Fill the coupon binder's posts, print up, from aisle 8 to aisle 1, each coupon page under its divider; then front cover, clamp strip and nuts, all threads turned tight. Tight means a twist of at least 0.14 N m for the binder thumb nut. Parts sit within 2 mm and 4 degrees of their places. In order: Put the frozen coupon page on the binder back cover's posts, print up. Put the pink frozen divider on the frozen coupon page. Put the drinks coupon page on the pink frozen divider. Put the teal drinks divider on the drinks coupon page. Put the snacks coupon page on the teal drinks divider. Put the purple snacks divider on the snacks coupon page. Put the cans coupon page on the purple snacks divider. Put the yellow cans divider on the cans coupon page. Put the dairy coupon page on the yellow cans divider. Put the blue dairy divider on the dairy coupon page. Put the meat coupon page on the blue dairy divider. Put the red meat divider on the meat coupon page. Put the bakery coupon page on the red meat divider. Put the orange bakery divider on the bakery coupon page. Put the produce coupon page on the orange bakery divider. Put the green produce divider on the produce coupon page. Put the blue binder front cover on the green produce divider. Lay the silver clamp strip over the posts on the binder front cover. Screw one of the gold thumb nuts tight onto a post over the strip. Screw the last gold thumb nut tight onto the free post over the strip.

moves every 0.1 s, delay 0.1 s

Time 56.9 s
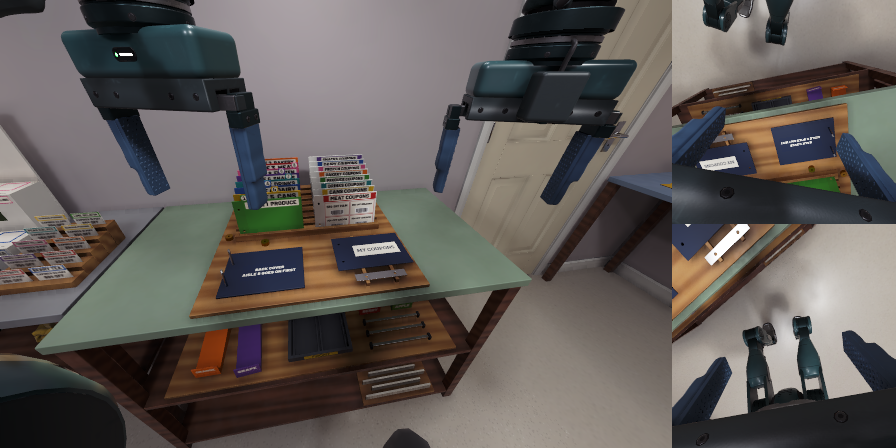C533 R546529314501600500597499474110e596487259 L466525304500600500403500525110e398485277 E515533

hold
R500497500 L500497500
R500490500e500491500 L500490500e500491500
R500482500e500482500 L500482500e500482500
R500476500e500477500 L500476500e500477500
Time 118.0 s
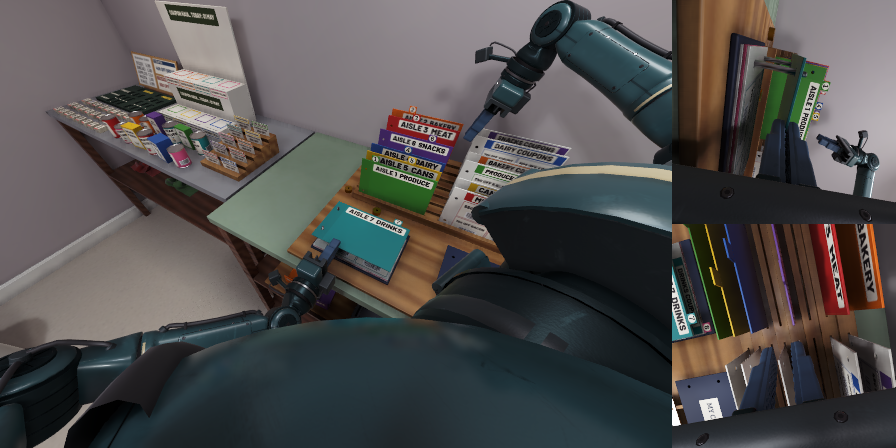C548 R587569388474596511550503587016e610533309 L501610335550500587500400500001e413577258 E465549

R552493517504500501500
R549493516504500501500 L500501500500499499500
R539495513
R527497509502501500500
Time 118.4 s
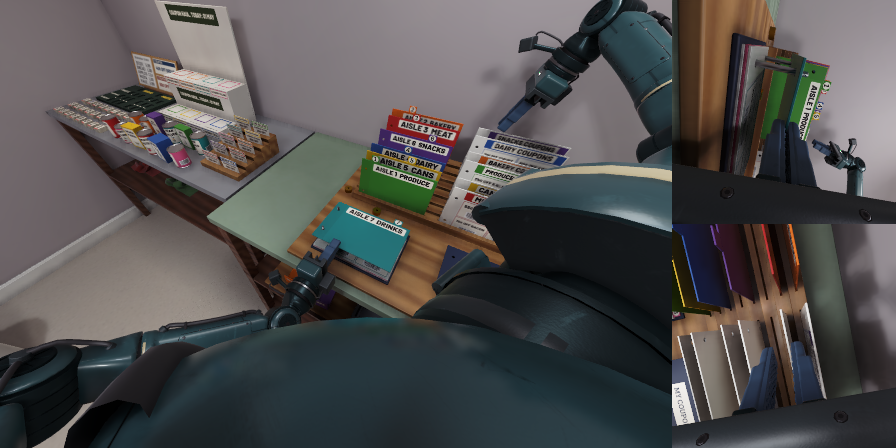C548 R608566394472595516550500587016e606533315 L501611335549500587499400501001e413577258 E465549

R513498505
R504499502 L500499500
R500500501
R499500501500500500500
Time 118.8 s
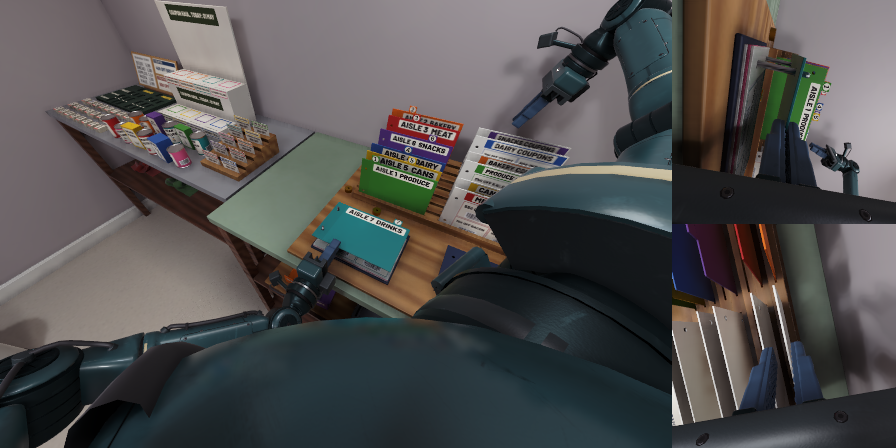C548 R613565396472594517550499586016e604533318 L501611335549500587499400500001e413577258 E465549

hold
hold
R500503500 L500502500
R500507500 L500505500
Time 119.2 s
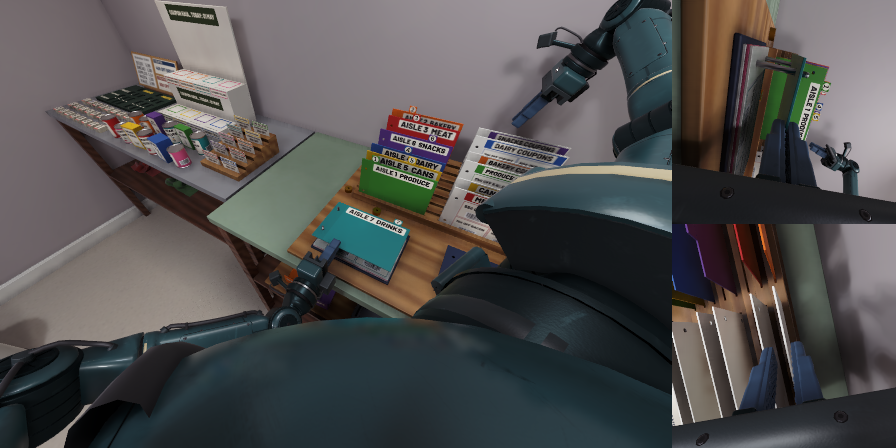C548 R613566396472594517550499586016e604533318 L501611336549500587499400500001e413577258 E465549

R500512499 L500508500
R500516499 L500509500
R500518499 L500508500
R500518500 L500506500
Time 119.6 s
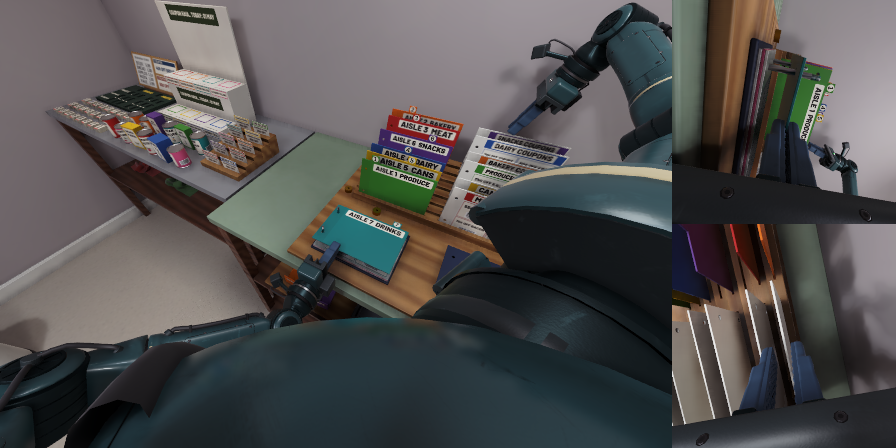C548 R613572396472594517550500587016e606533315 L501614336549500587499400500001e415579257 E465549

R500514500
R500509500 L500501500
hold
hold
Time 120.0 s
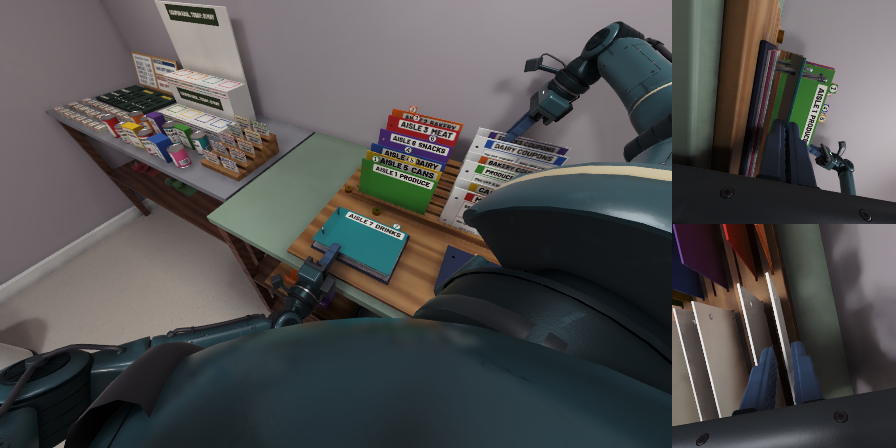C548 R613576396472594517550499587016e606533315 L501615336549500587499400500001e415579257 E465549

hold
R500500500500500500484 L500500500500500500516
hold
hold
hold
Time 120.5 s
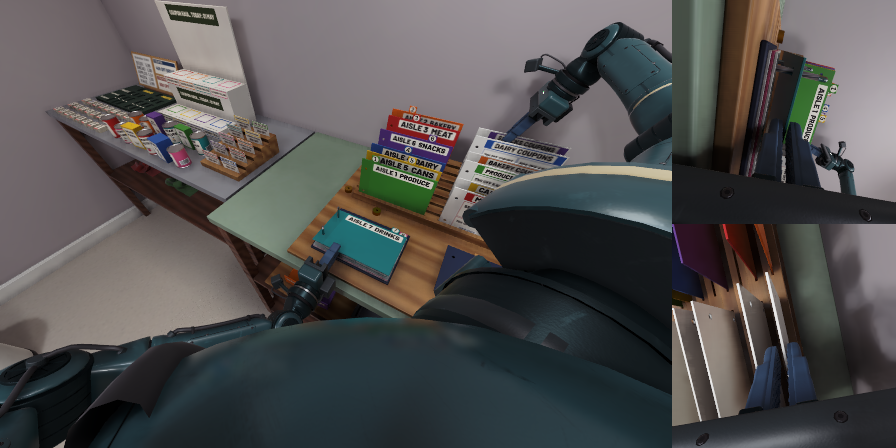C548 R613576396472594517550499587002e606533315 L501615336549500587499400500018e415579257 E465549

hold
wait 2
R500499500
R500494500 L500500499
R500485499 L501500497
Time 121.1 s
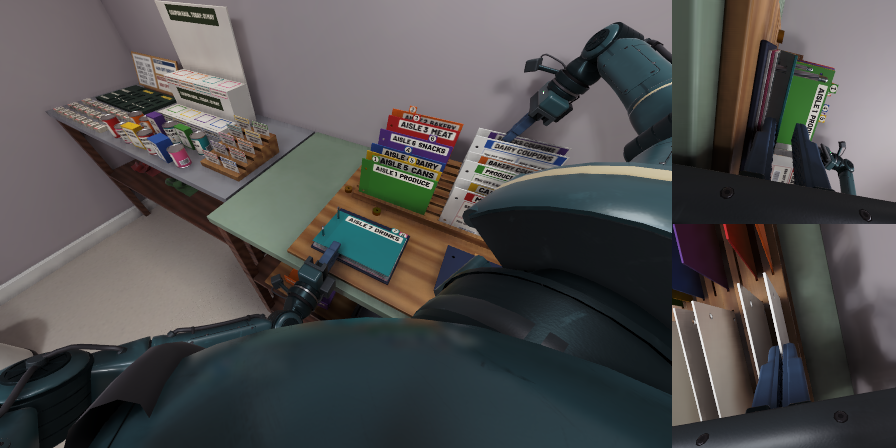C548 R613576395472594517550500587001e606533315 L501615335549500587499400500018e415579257 E465549

R498473498502500499500 L502500493e499499501
R496462495505500497500 L504500488
R495453491508500495500 L506499484
R494448488510500494500 L507499481
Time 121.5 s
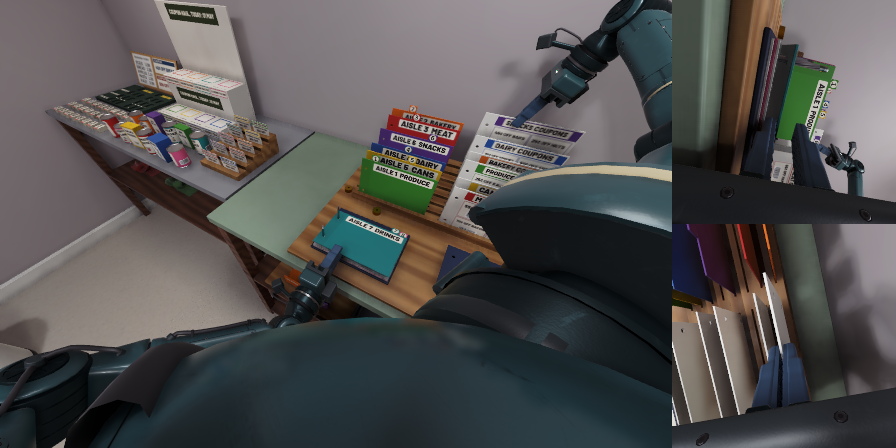C548 R611560394476594523550492586001e609532311 L503615331549500587499400501018e414580257 E465549

R493447488511499494500 L505496482502500499500
R491449488511499494500e506502490 L501492485505500498500
R485458487508500496500e503503495 L495484489509500495500
R477472485501500499500 L489476492513501493500
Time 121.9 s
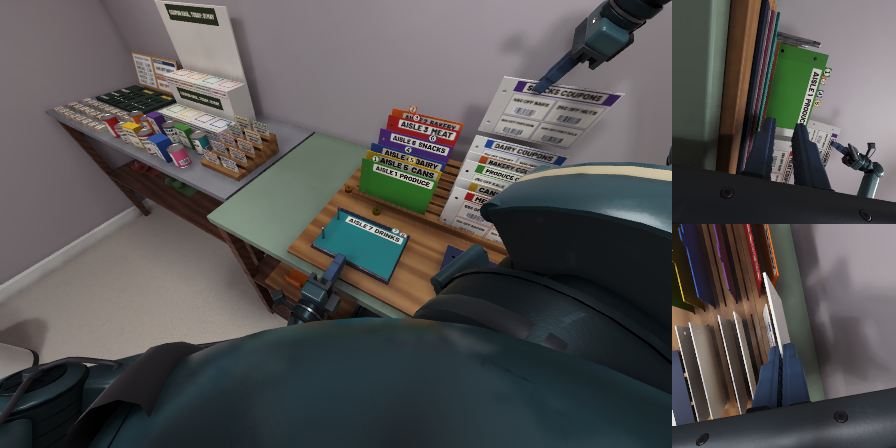C548 R607539388483591537548475584001e611533306 L503611324549492587496400494017e413582254 E465549

R467489484493500503500 L486471495516501491500
R458503484487500508500 L484470496517500491500e494498498
R453511483484499510500 L484470496516500491500e496497500
R452513482483499510500 L484470496516500491500e497497500
